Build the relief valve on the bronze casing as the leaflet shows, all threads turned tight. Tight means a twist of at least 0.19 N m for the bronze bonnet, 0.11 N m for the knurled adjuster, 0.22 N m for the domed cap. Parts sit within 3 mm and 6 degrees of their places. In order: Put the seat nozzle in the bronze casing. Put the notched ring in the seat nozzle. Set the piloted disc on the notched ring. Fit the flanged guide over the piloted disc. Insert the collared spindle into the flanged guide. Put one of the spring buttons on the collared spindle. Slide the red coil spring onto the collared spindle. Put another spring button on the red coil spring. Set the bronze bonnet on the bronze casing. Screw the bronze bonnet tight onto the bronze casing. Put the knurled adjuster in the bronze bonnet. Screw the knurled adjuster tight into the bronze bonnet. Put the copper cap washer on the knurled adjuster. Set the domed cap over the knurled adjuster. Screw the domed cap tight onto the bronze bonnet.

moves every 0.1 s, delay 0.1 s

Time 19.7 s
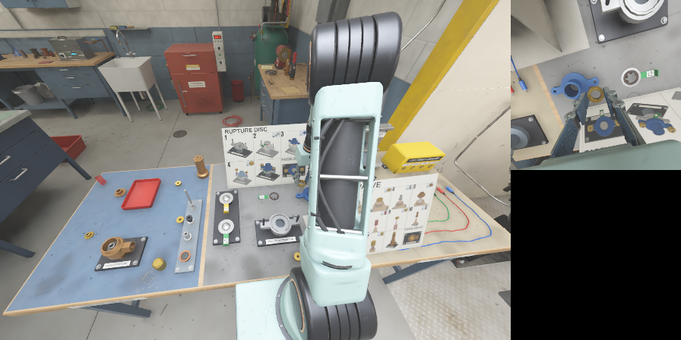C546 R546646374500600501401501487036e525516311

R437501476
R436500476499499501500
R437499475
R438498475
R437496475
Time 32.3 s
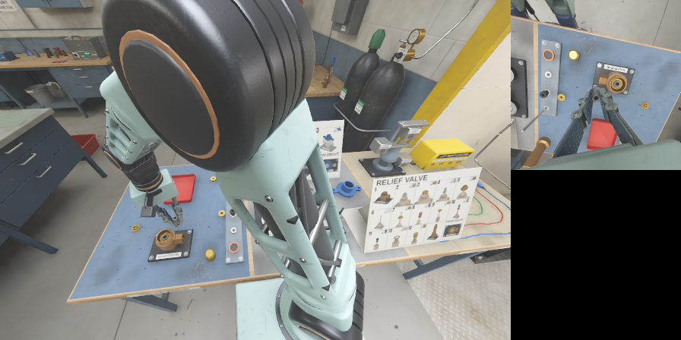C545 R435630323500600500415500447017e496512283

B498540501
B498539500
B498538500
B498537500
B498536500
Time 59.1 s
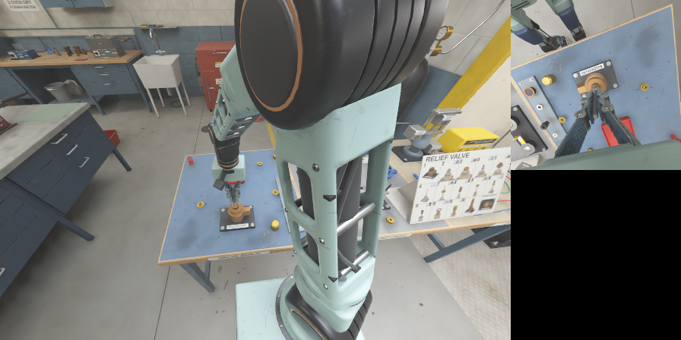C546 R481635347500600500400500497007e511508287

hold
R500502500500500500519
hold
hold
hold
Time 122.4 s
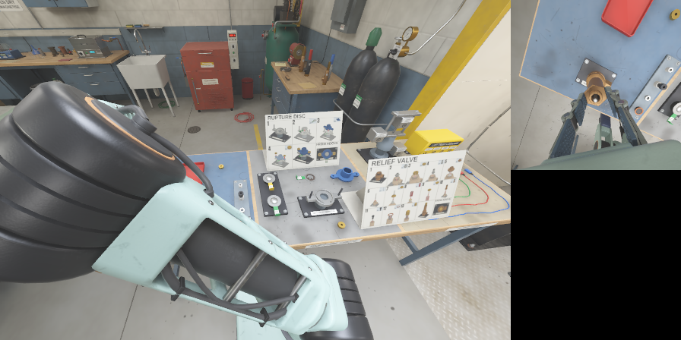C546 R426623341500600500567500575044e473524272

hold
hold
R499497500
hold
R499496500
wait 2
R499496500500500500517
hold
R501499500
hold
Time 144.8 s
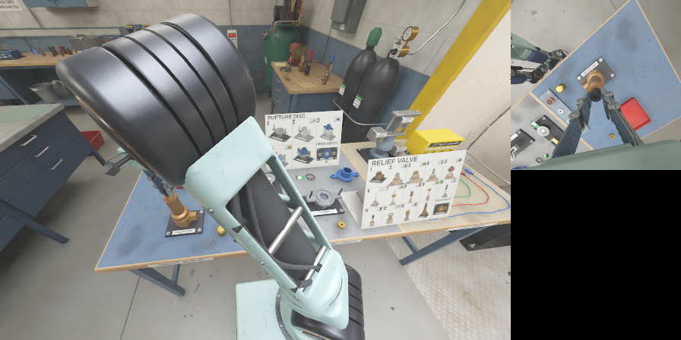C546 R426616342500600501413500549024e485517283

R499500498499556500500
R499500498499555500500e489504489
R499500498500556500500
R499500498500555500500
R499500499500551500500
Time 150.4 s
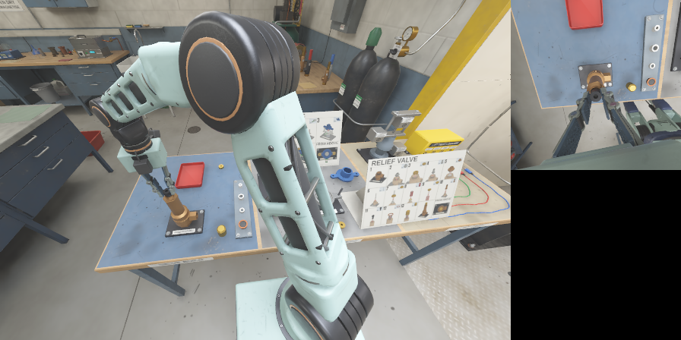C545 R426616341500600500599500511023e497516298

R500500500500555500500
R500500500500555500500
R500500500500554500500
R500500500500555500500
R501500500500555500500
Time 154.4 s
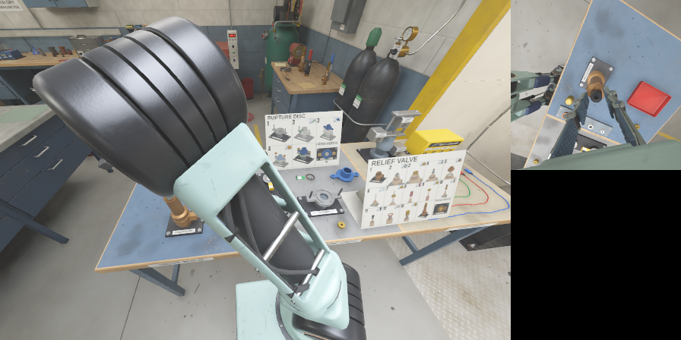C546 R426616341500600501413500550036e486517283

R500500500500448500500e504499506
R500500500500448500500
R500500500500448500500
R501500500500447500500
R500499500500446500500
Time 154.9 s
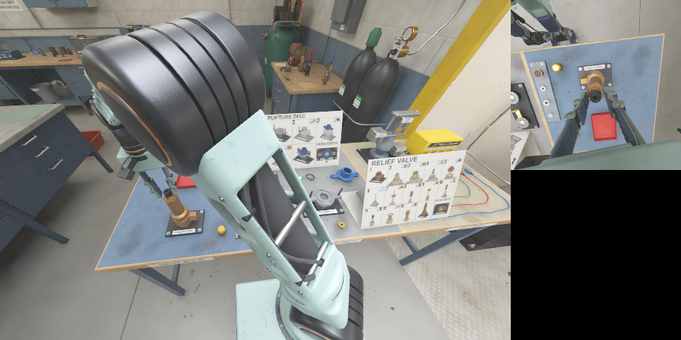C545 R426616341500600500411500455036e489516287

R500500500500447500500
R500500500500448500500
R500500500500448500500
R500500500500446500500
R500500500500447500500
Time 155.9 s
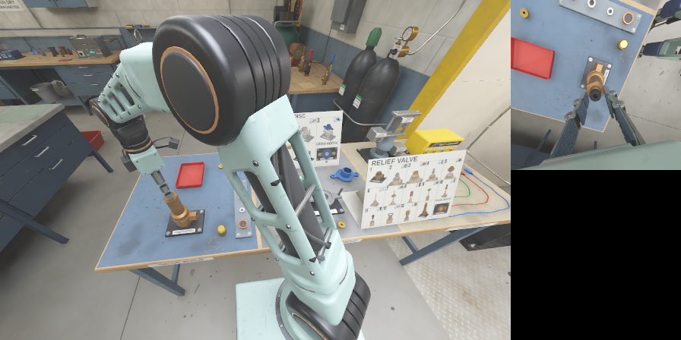C546 R426616341500600500579500438036e495516296

R500500500500448500500
R500500500500448500500
R500500500500455500500
R500501500500469500500
R500502500500483501500
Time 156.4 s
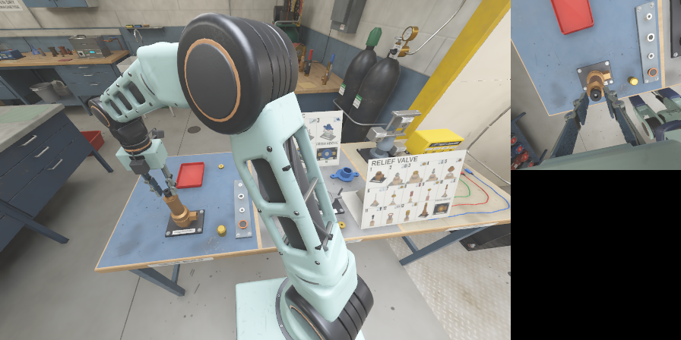C546 R426616341500600500597500523036e497517300

R500501500500493501500
hold
hold
hold
R500500500500500500476
hold
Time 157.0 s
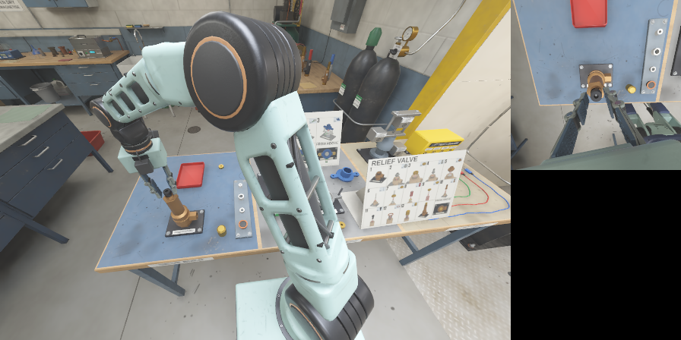C546 R426616341500600500594500533036e498517300

hold
hold
hold
hold
R500500500500512500500
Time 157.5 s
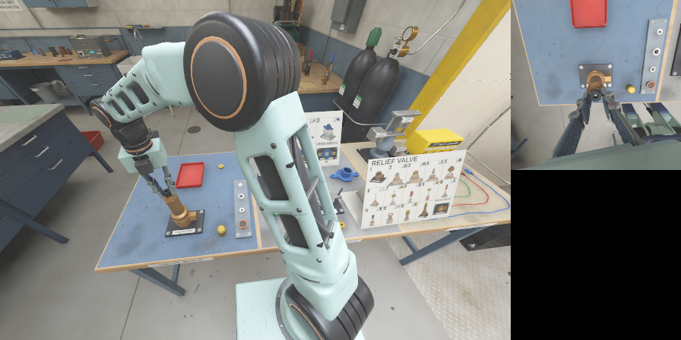C546 R426616341500600500594500533024e498517300

R500500500500534500500
R500500500500550500500e492498489
R500500500500555500500
R500500500500555499500
R500500500500554499500
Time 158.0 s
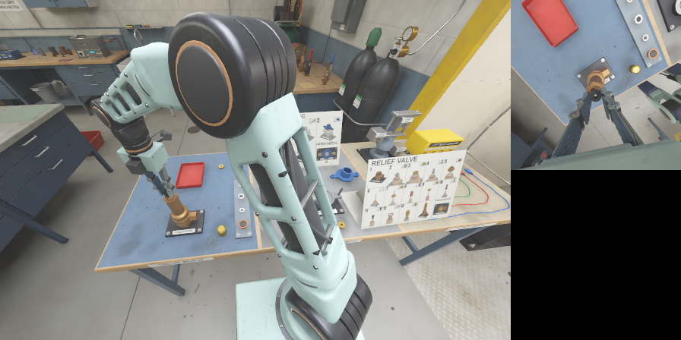C545 R426616341500600500592500460024e495516296

R500500500500554500500
R501500500500555500500
R501500500500554500500
R501500499500554500500
R501500499499555499500
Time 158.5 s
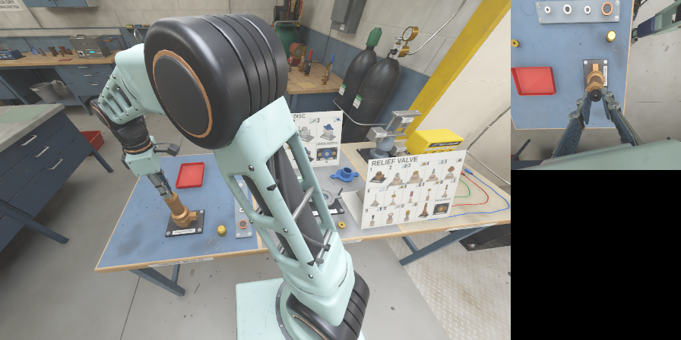C546 R426616341499600500515501401024e493516292

R501500499499555499500
R501500499500554500500e492501490
R501500498500555500500
R500500498500554500500
R500500499499554500500
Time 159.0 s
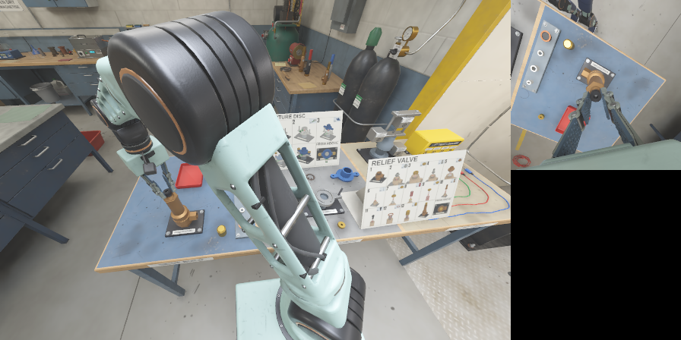C546 R426616342500600501423500437024e489516287

R500500499499554500500
R500500498499555500500
R500499498500554500500
R500499498500554500500
R500499498500554500500e490503490
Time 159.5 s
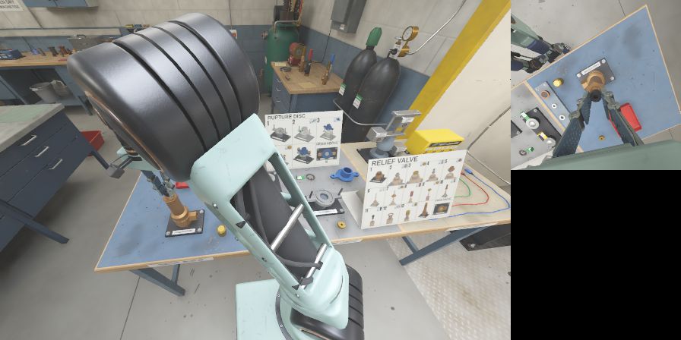C546 R426616341500600500406500533024e486517283

R500499498499554500500
R499499498500554500500
R499499498500554500500
R499499499500554500500
R499499499500554500500
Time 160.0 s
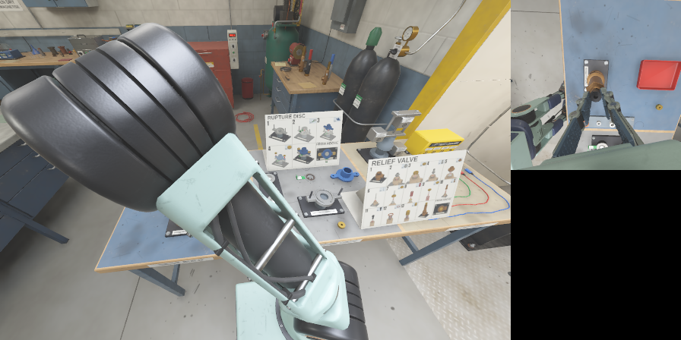C546 R426616341500600500479500598024e481519278

R499499499500542500500
R499499499500521500500
hold
hold
R499499499500500500512
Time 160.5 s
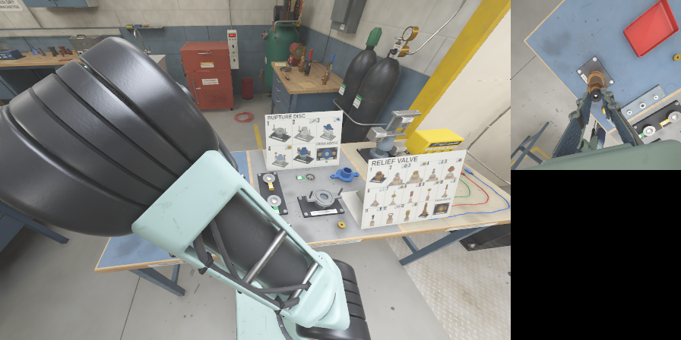C546 R426616341500600500528500596024e479520276

hold
hold
hold
R501500501500496500500
R501500500500477500500
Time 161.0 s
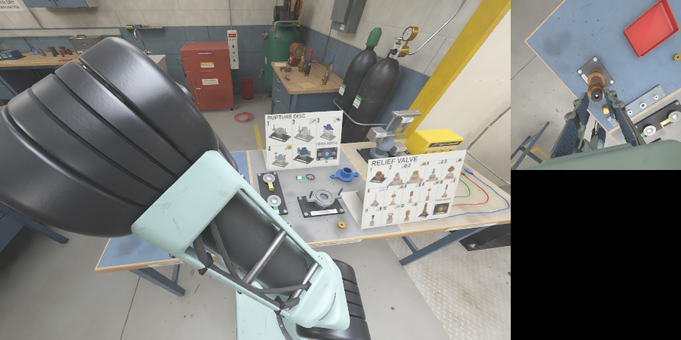C546 R426616341500600500527500596036e479520276

R500500500500458500500e505497506
R500500500500449500500
R500500500500447500500
R501500500500446500500
R500500500500447500500
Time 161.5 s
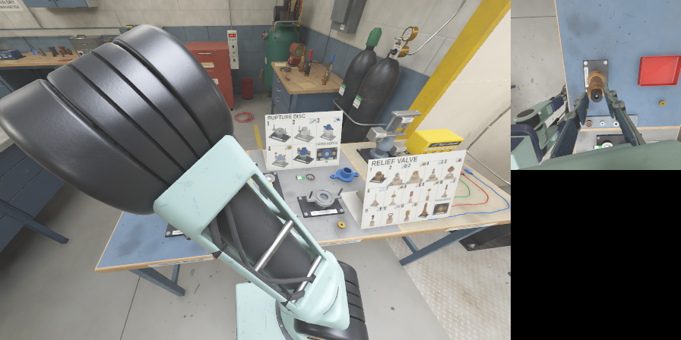C545 R426616341500600500449500586036e483518281

R499500500500446500500
R500500500500447500500
R500500500499448500500
R500500500499447500500e504499507
R500500501500448500500
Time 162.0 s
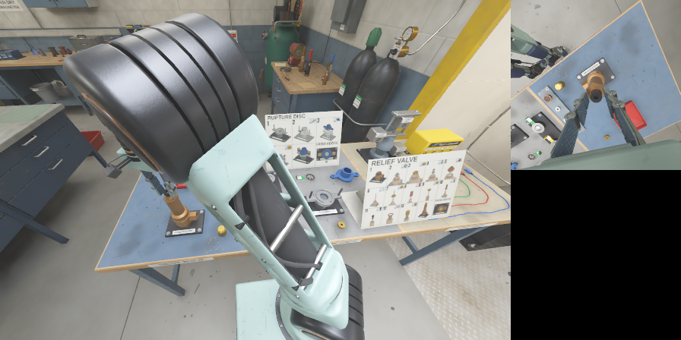C546 R426616341500600500400500502036e487517286

R500500500500448500500
R500500500500447500500
R500500500500446500500
R500500500500448500500
R500499500500448500500
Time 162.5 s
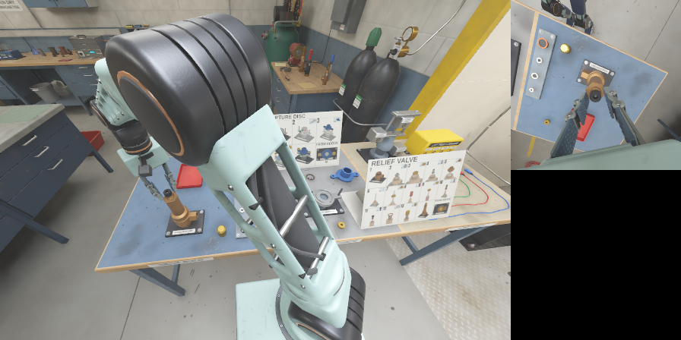C546 R426617341500600500444500417036e490516290

R500499500500448500500
R501500500500448500500
R501501500500446500500
R500500500500447500500e504501505
R500500500500447500500
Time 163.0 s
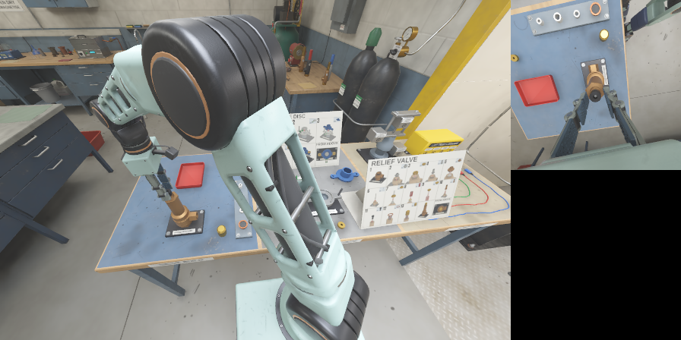C546 R426617341500600500539500408036e493516294

R499500500500448500500
R500500500500448500500
R500500500500447500500
R500500500500448500500
R500500500500450500500
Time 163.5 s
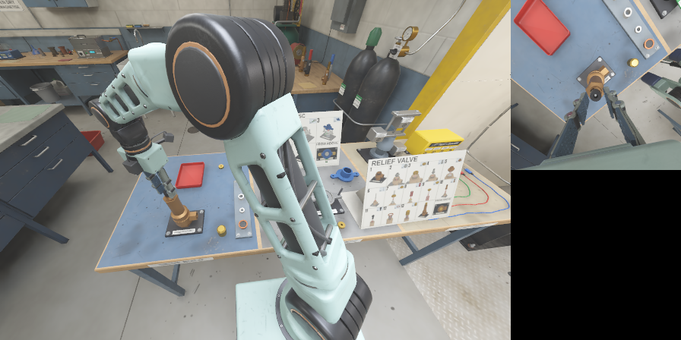C545 R426616341500600500599500483036e496517298

R500501500500462500500
R501501500499476500500
R500501500500488500500
hold
hold
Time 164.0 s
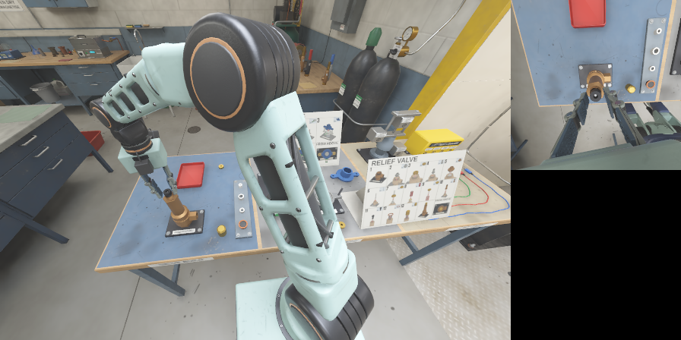C546 R426617341500600500594500534036e498517300

hold
R500500500499500500476
hold
hold
hold
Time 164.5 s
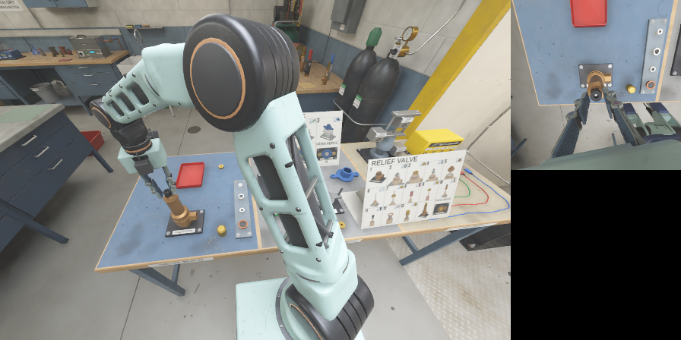C546 R426617341500600500594500534024e498517301

hold
R500500500
R500500500500504501500
R500500500500523500500e496498493
R499500500500543500500
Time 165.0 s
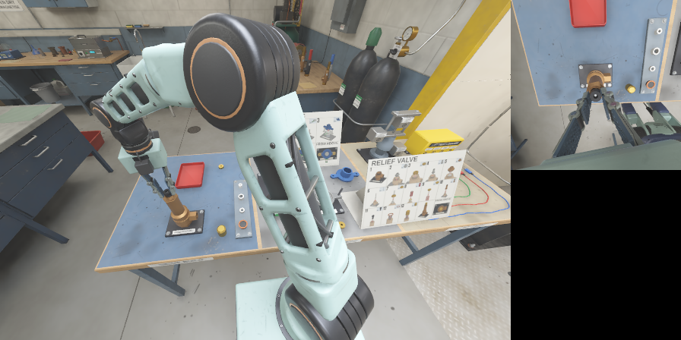C546 R426617341500600500596500527024e497517299

R500500500500552500500
R500500500500555500500
R500500500500554499500
R500500500500554499500
R501500500500555499500
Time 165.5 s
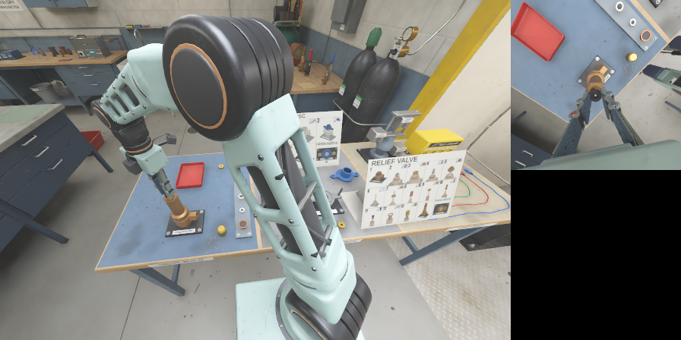C546 R426617341500600500576500435024e494516295

R501500500500554500500
R501500499500555500500
R501500499500555499500
R501500499499555499500e491501490
R501500499499555500500
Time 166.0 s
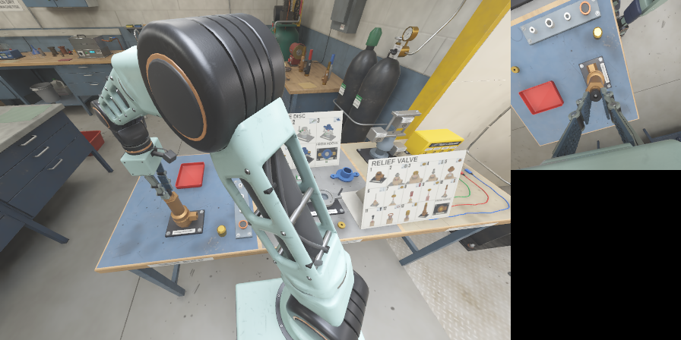C546 R426617342500600500484500401024e491516290

R501500498500555500500
R501500498500554499500
R501499498499554499500
R500500498499555500500
R500499498500554500500
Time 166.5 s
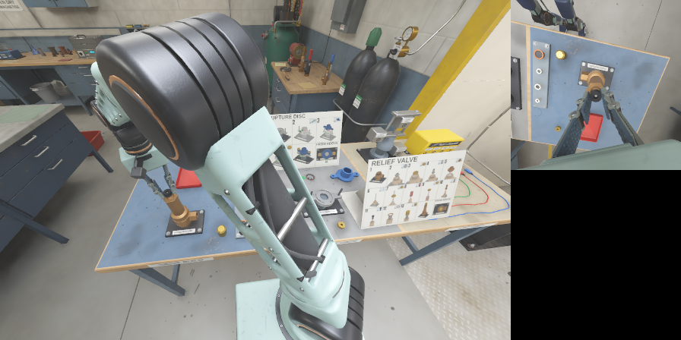C546 R426617342500600500407500463024e488517286

R500499498500554500500
R500499498500555500500
R500499498500554500500e491503489
R500499498499554500500
R500499498500555500500
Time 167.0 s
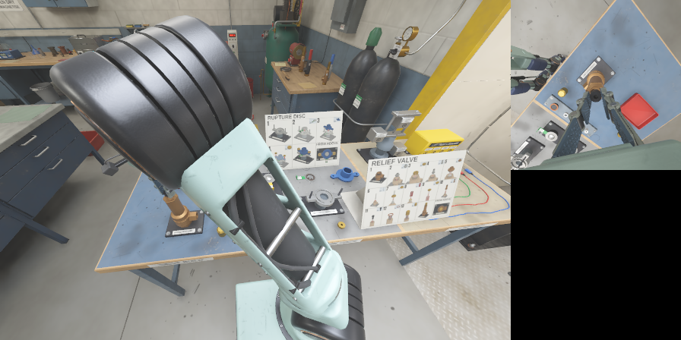C546 R426617342500600500420500560024e484518281

R500499498500554500500
R499499499500554500500
R499499499500555500500
R499499499500551500500
R499499499500532500500
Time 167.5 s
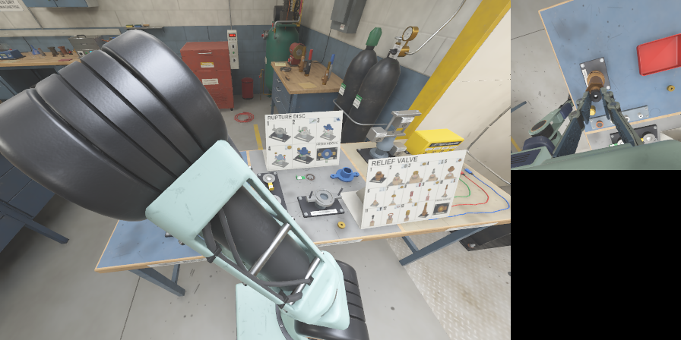C546 R426617342500600500509500600024e479520277

R499499499500511500500
hold
hold
R499499499500499500512
hold
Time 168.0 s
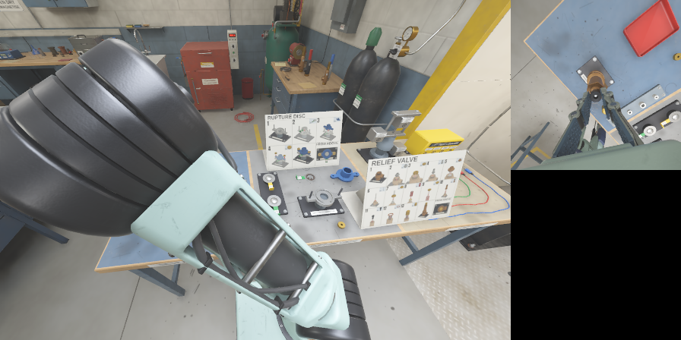C546 R426617341500600500528500596023e479520276

hold
hold
R501500500500496500500
R501500500500478500500e502499502
R500500500500458500500
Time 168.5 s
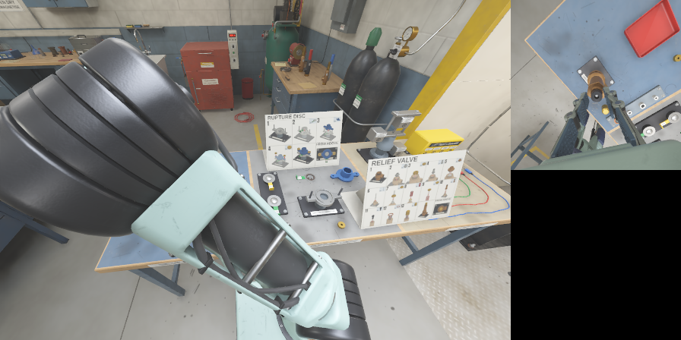C546 R426616341500600500521500598036e480519277

R500500501500449500500
R500500501500447500500
R500500500500447500500
R500500500500448500500
R500500500500448500500
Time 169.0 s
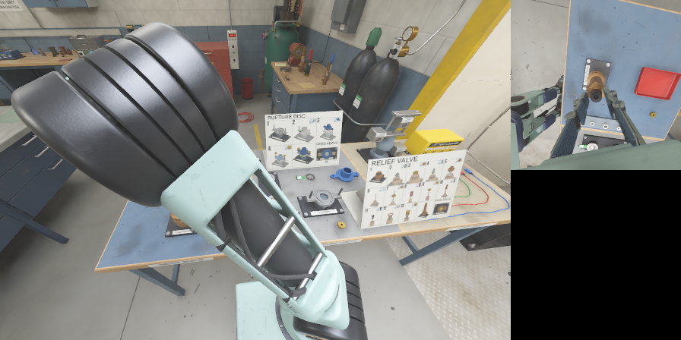C545 R426617341500600500432500573036e484518282

R500500500500448500500
R500500500500446500500
R500500500499447500500e505499506
R500500500499447500500
R500500499500447500500
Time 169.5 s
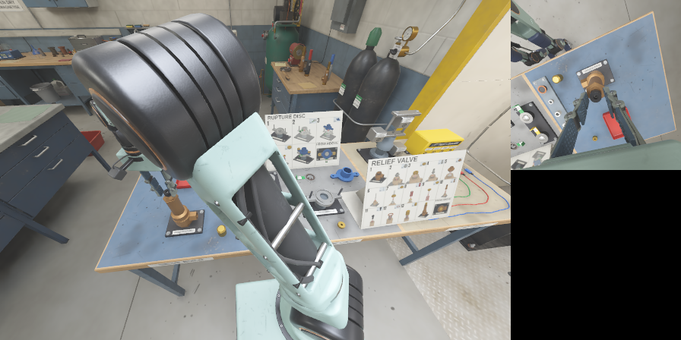C546 R426617341500600500401500483036e487517286

R501500500500447500500
R501500500500447500500
R500500501500446500500
R500500500500447500500
R500499500500447500500
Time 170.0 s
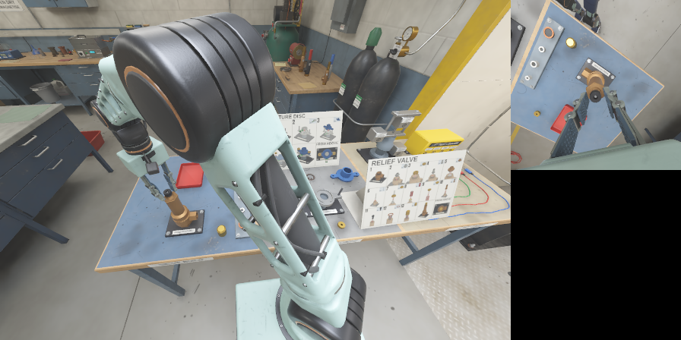C545 R426617341500600500461500408036e491516291

R500499500500448500500
R500500500500447500500
R500501500500447500500e504500505
R500501500500447500500
R499500499500448500500
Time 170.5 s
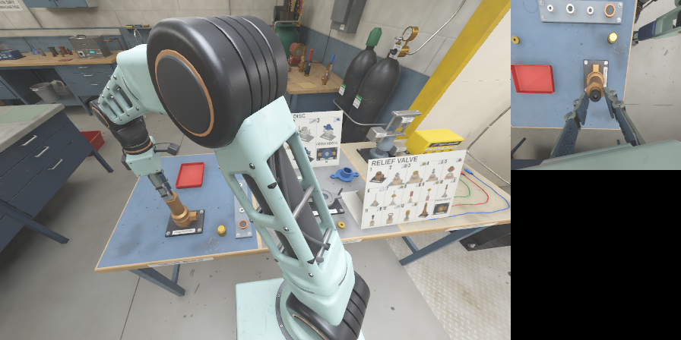C546 R426617341500600500556500417036e494516294

R500499501500447500500
R500500501500447500500
R500500500500447500500
R500500500500450500500
R501501500500462500500
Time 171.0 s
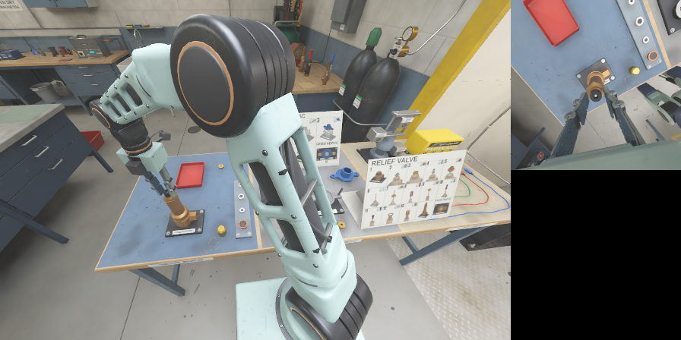C546 R426617341500600500600500502036e497517299

R500501500500476500500
R500501500500489500500
hold
hold
R500500500499500500500
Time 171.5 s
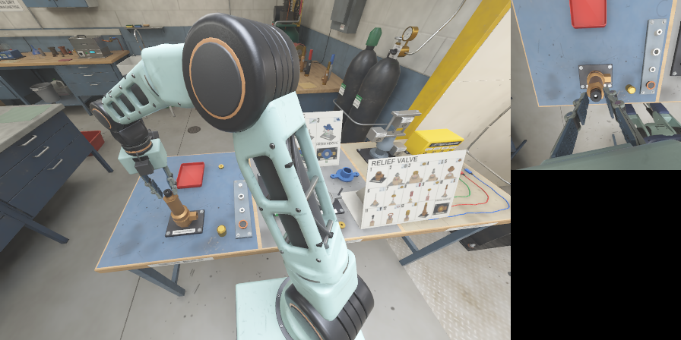C546 R426617341500600500594500533036e498517301

hold
R500500500500500500500
R500500499501500500476
hold
R500500500
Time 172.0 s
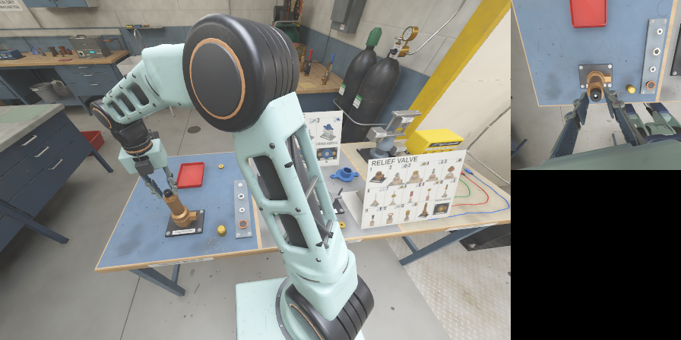C545 R426617341500600500594500533033e498517300

hold
hold
hold
R499500500500504500500
R499500500500523500500
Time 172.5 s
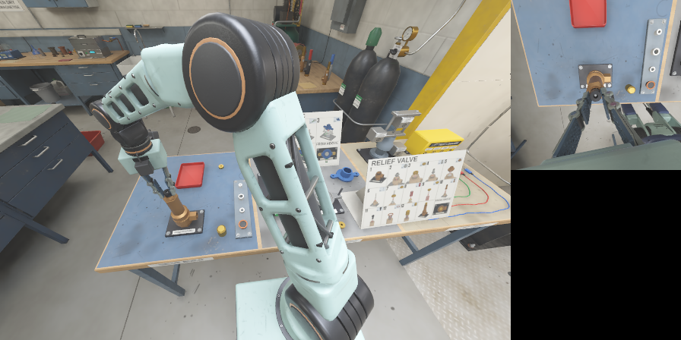C545 R426617341500600500595499533024e497517300

R500500500500543501500e494498491
R500500501500552501500
R500500501500554500500
R500500501500554500500
R500500500500555500500
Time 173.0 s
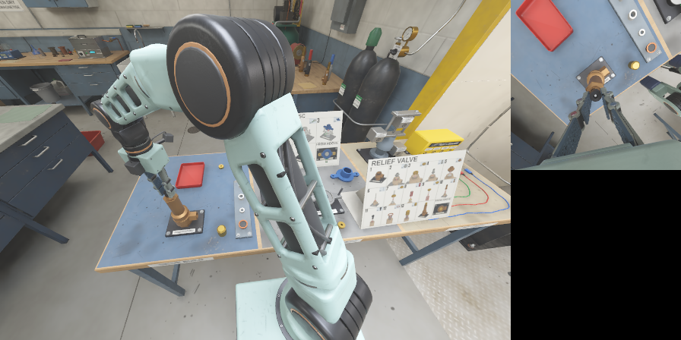C545 R426617341500600500588500452024e495516296

R501500500500556500500
R501500500500554500500
R501500500500553499500
R501500499500554499500
R501500499500554500500e492500489
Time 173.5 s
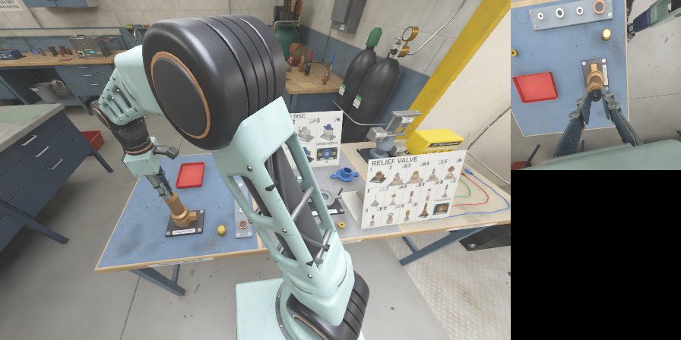C546 R426617342500600500505500400024e492516292

R502500499499555500500
R501500498499555500500
R501500498499555499500
R500499498500554499500
R500499498500555500500
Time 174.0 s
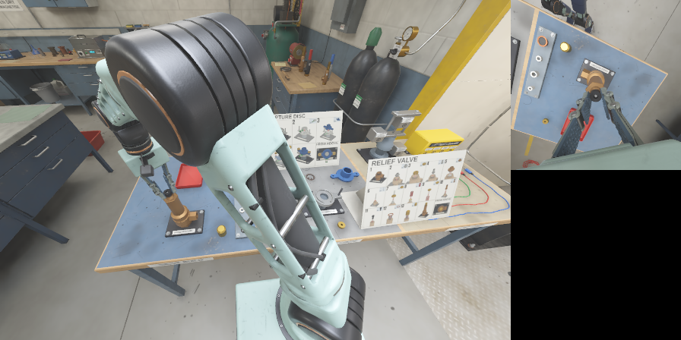C546 R426617342500600500417500445024e488517287

R500499498500554500500
R500499498500555500500
R500499498499556500500e491502489
R500499498499554500500
R499499498500555500500
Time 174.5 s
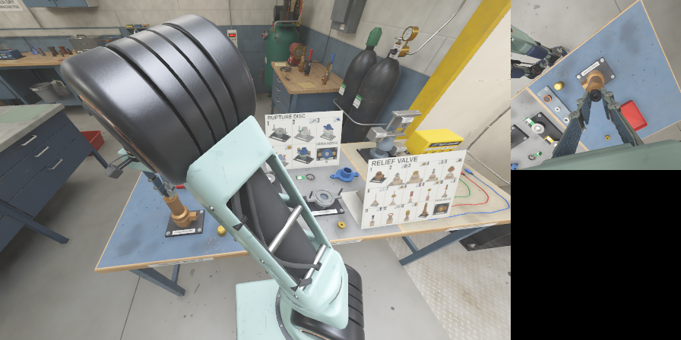C546 R426617342500600500409500542024e484518282

R499499498500555500500
R500499499500556500500
R501500500500556499500
R501500500500555499500
R501500499500552500500
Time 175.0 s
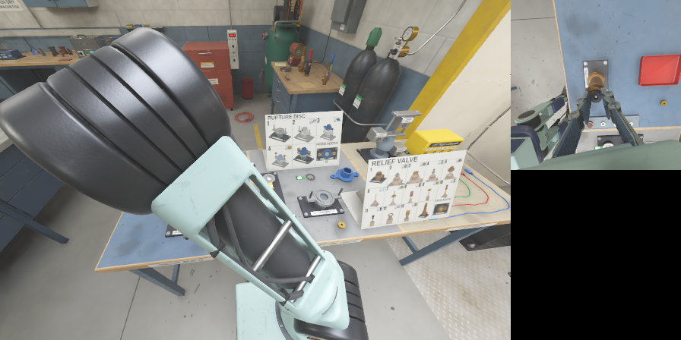C546 R426617342500600500488500599025e480519278

R500500499500533500500
R500500499500512500500
hold
R500500499
R500500499499501500512
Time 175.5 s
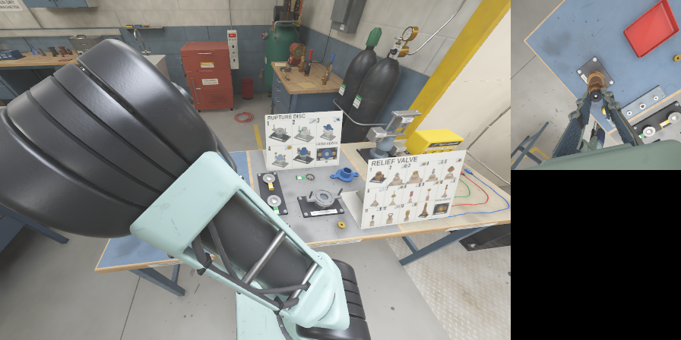C546 R426617342500600501527500596024e479520276

hold
R500500499500500500500
hold
hold
hold
R500491500
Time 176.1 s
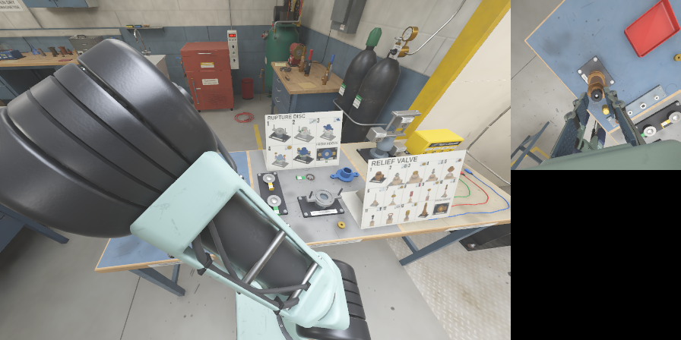C546 R426617341500600500527500596036e479520276

R501483500500499500526
R506483500500494500500
R514490500500487500500
R526498500500478500500
R537506499500471500500
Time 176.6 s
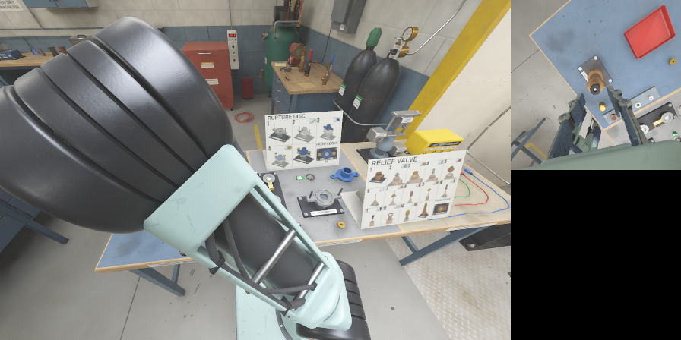C546 R430611341500600500513500599062e486515276

R543518498500465500500
R543527497500460499500e522490502
R540532497500459499500e516494503
R538535497500460500500
R538536497500459500500
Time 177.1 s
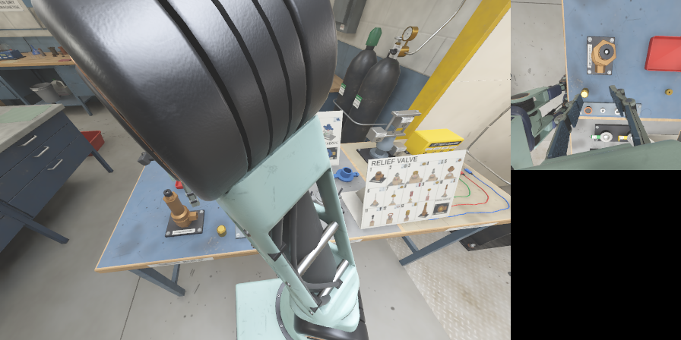C545 R452624340500600500446500584062e498510278

R537535498500459499500
R538536497500459499500
R538535497500459500500
R537534497500459500500
R536534497500460500500
